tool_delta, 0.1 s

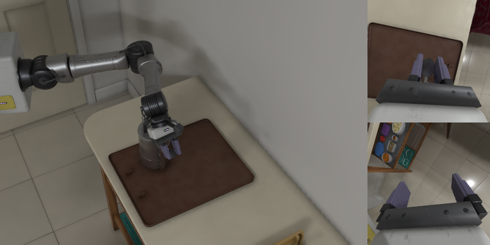R -696 1174 872, 55 83 -6, -32 14 -94, 94. L -40 1185 1035, 32 82 -47, -87 6 -49, 27. Base. Camera 1372, 0 71 70, 100 0 0

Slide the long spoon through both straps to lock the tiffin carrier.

R500500500500500500500 L486500490500499499473 B500500500
